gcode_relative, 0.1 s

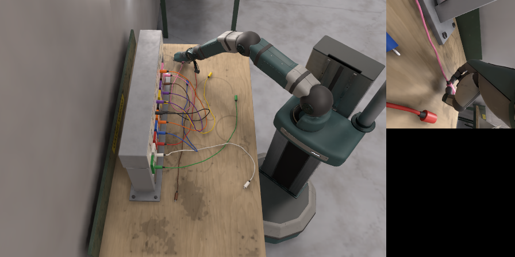R -19 -751 12, -46 -26 -85, 50 -87 0, 2, tips 18 34 106, 19 57 108, 7 43 66. Base. Camera 906 157 1340, -40 -36 -84, -67 74 0

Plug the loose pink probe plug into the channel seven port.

G91 G1 X1.8 Y5.6 Z13.8 A0.8 B1.6 C1.8 S0.0
M100 (middle) 0.0 0.5 -0.9
